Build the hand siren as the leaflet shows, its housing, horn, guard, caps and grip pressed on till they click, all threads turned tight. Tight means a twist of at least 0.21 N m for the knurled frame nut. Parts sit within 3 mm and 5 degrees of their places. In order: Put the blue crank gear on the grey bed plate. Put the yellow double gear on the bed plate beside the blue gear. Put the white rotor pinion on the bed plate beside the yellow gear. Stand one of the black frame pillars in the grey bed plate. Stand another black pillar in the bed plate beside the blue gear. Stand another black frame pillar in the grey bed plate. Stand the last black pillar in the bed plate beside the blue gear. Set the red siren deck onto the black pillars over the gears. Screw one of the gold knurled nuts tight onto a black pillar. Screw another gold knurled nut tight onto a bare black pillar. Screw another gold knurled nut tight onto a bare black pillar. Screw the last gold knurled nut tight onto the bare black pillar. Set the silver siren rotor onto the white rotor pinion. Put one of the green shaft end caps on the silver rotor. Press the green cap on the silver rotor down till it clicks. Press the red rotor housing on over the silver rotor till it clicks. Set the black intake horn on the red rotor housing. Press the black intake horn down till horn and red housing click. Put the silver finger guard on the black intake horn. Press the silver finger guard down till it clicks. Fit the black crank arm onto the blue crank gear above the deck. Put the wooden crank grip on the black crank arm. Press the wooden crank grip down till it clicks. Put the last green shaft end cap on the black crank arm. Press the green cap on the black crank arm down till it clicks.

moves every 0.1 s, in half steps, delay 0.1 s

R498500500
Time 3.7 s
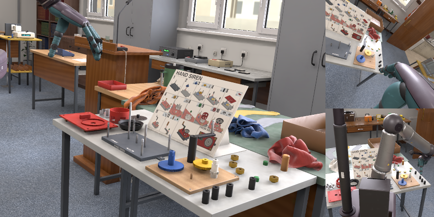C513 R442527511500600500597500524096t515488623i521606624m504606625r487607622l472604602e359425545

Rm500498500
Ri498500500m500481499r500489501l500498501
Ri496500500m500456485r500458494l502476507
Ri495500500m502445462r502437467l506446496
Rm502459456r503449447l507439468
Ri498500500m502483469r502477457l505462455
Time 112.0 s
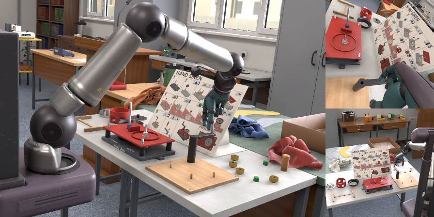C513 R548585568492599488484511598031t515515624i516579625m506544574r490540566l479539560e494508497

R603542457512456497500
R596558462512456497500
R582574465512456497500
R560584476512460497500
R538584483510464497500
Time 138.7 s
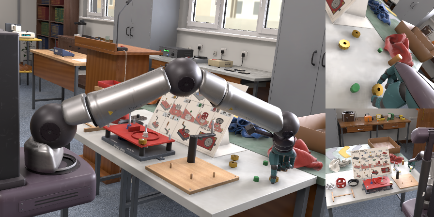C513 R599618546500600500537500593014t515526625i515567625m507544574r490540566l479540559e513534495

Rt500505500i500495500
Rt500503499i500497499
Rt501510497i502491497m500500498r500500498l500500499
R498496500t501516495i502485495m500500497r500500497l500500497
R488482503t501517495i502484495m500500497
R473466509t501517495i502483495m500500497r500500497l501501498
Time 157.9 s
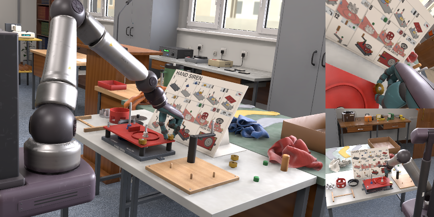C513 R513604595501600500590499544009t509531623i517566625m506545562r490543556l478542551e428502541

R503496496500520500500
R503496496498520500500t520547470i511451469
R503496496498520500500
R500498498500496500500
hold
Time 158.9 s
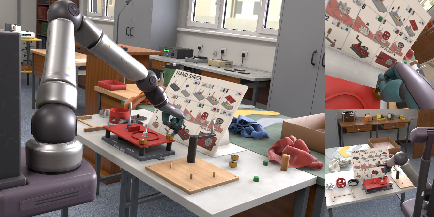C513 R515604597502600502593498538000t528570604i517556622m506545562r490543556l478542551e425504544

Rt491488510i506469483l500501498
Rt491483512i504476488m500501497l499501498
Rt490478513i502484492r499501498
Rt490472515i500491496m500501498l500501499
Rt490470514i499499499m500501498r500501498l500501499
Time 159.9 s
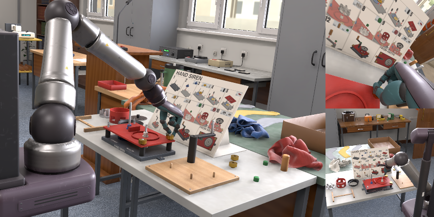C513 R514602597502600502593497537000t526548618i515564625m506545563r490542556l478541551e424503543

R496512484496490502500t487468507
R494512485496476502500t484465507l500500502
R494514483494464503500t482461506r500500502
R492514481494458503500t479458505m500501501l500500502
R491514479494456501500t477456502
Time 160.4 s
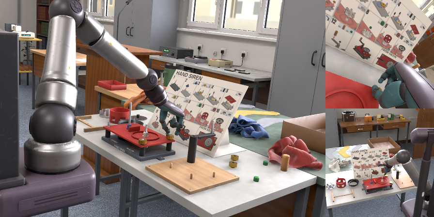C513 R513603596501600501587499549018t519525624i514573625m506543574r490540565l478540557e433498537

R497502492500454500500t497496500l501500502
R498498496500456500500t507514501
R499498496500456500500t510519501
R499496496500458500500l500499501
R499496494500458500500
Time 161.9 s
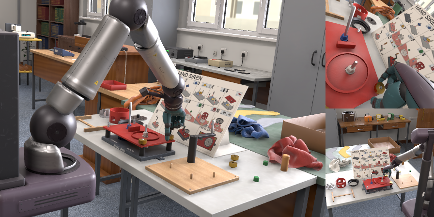C513 R512603593501600499508501600022t515521625i515573625m506544574r490540566l478539560e479497505

Ri500497500
hold
Ri500496500
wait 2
R504500503t500506500i500497499
R507502509500502500500i500499499
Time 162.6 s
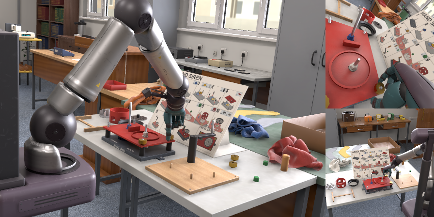C513 R512603593501600499503501600020t515522625i515572626m506544574r490540566l478539560e480498505

R509502509500516500500
R504500503500532500500t500505500i500501500
R500498500500544500500t500505500i500502500
R498498498500548500500t500501499i500501500
R498498500500548500500t501513496i501487497m500500498r500500499l501501499
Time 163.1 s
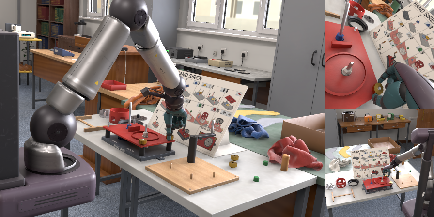C513 R514604594500600499525501597015t514528625i515573625m506544574r490540566l478539560e473496510

R498498500500548500500t504531487i504470489m500500497r500500497l501500497
R498498500500550498500t507546475i507457478m500500497l501500497
R500496500500550498500t509548471i508456475m500500497r500500497l501500497
R498496500500550498500t511548471i509457475m500500497r500500497l501500497
R496496502500548500500t515544473i507456475m500500497
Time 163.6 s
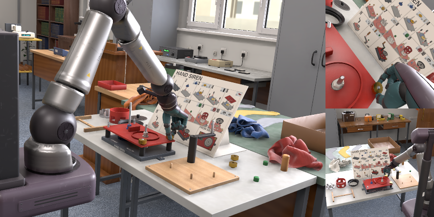C513 R515604594500600499559501581002t506538621i517565623m507544570r490540562l479539556e458493521

R492496503500548500500t518540476m500500497r500500497l500500498
R492496503500548500500t519539476i508457475m500500497l500500498
R492496503500548500500m500500497r500501497l500501498
R493496505500548500500t521538475m500500497l500501498
R491496507500550500500t517538475i508456474m500500497r500501498e398546573
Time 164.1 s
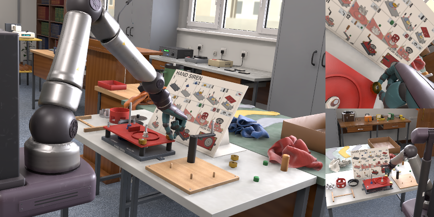C513 R516604593499600500584501554000t511556614i516558622m507545565r490541558l479540553e439497534

R483498506498548500500t510522485m500501498l500501499
R480496504498548498500t510521486i508463476m500500498r499501499l500501499
R482496504498546500500l500501499
R484498504500548500500t510520486i508461474r500501499l500501499
R484498504500548500500r500501499
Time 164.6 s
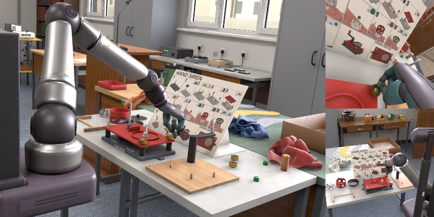C513 R515604594499600499598501520000t510559613i517558623m506547564r490542556l478541551e421508548

R486498504500548500500m500498499
R486498504498548500500r500501500
R486500504498548502500i508460473
R486500502500546502500
R486500502500532502500
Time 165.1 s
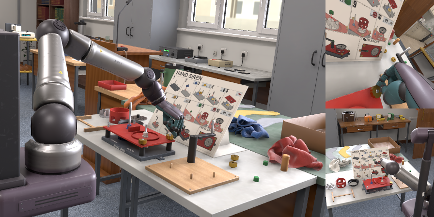C513 R515604594499600500599501484000t510560613i517558623m506547564r490543556l478542551e414521557

hold
hold
hold
R486492500t510518487i507460474m500498500
R486486500t508506496i504470484m500499501r500499502l500499501
R488476500t505481508i500494498m500498504r500497504l501498505
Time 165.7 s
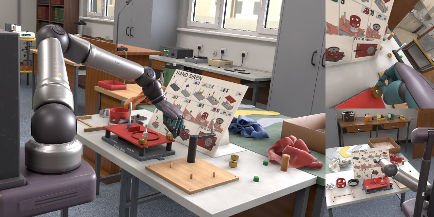C513 R515603595499600500597501476000t511560613i518559623m506548564r490543556l478542551e413523558

R488474500500496500500t503463511i497513502m500496509r500498508l500499506
R488480500500484500500t504463510i498516502m500497506r500499507l501498507
R496492499500470500500t502472506i497515502m500500504
R502498498498458502500t501489501i499506500m500500502r500500502
R501498496500456502500t500497500m500500503r500500501l500500501
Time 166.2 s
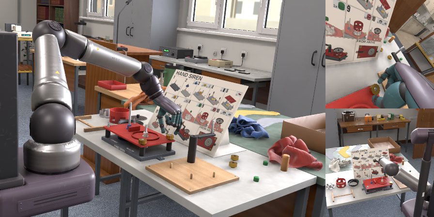C513 R513600595499600500599501487024t515520624i515574625m506544572r490540565l479539559e413517554

R499498496500454500500i500499500m500500502
R499498496500454500500m500500501
R500498498500454500500
R502498498500456500500
R500498498502456500500
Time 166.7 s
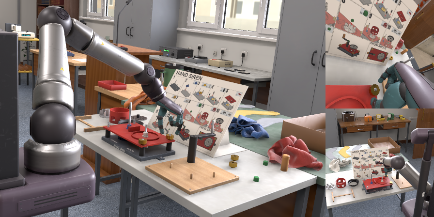C513 R513600595499600499598501522024t515519624i515574625m506544574r490540566l479539560e422505545

R500500498502456500500
R499498496502454502500
R500498498502454502500
R499498496500454500500
R498498498500456500500
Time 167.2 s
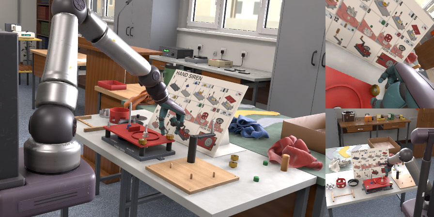C513 R514600595499600499585502553024t515519624i515574625m506544574r490540566l479539560e437496533

R498498498502456500500
R500496498502456500500
R501496496502454500500
R500496498502454500500
R500498498502454502500
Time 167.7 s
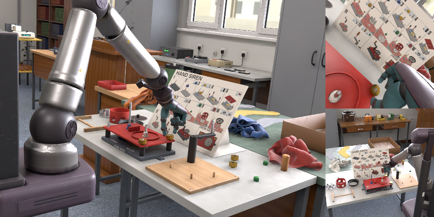C513 R514600595500600499562501578024t515519624i515574625m506544574r490540566l479539560e453492521

R498498498502454502500e565502459
R500498498500456502500
R498498498500454500500
R500498498500454500500
R500498498502454500500
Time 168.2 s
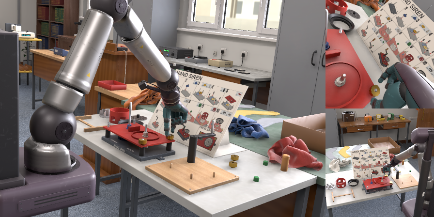C513 R513600595499600499532502595024t515519624i515574625m506544574r490540566l479539560e466493513

R502496498502456500500
R499500496502458500500
R499506496502470502500
R498514496
R498518498
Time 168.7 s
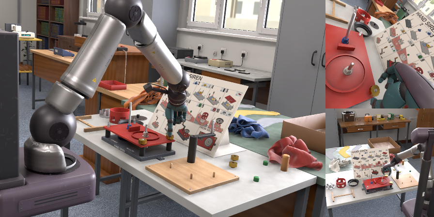C513 R514600595500600500503500600024t515519624i515574625m506544574r490540566l479539560e474496510

R498518498500500500500
R500514498
hold
hold
hold
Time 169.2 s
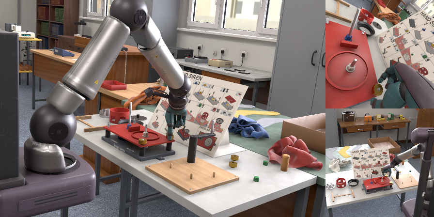C513 R513603595499600500503500600024t515519624i515574625m506544574r490540566l479539560e476497511

Rt500505500i500495500
R500500500500502500500
R500500500500516500500i500495500
R500500498500532500500t500504500i500495500
R500498498500544500500i500495500
R500498498500548498500t500504500i500495500
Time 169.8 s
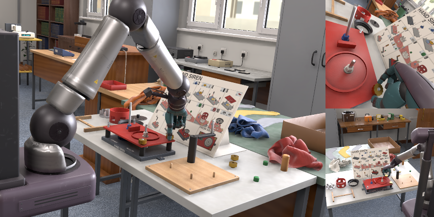C513 R514604595499600500514500599015t515525624i515567626m506544574r490540566l479539560e472496512

R500498498500550498500t500504500i500499500
R500498498500550498500t501509498i501489497
R499500496500550500500t504529489i505469487m500500497r500500498l500501498
R500500498500548500500t507545476i509454473r500500497l501500497
R500498498500548500500t508548472i510452468m500500497l501500497
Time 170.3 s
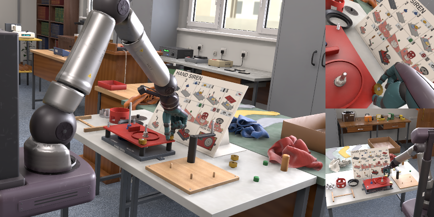C513 R514604595499600500549501587011t514528624i517565625m507544572r490540565l479539558e459493520

R498498498500548500500t508548472i509452468m500500497r500500497l501501497
R500498498500548500500t510547472m500500497r500500497l501500498
R502498498500550498500m500500497l500500498
R504496498500550498500t514545473m500500497r500500497l500500498
R504496498500550498500
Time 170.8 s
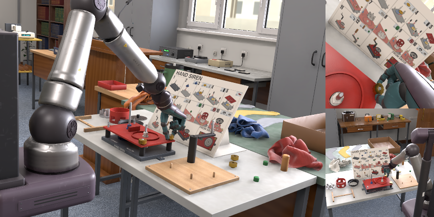C513 R513604595499600500577501564008t508532622i516565625m507544568r490540560l479539555e440496534

R504496498500550500500t518545473m500500497r500501497l500501498
R503496496498550500500
R501496496498550500500m500500497l500501498
R501494496498548498500t522545473m500501498r499501499
R501494494500540498500
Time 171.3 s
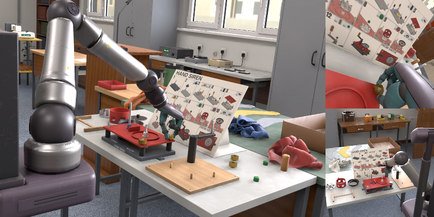C513 R513604595499600501595501532006t503533621i518564624m507544564r491541557l479541552e421507547

R501494494500530498500t525544473i508454471r499501499l500501499
R499498496500492500500t527544472r500501499
hold
R501498496500486502500
hold
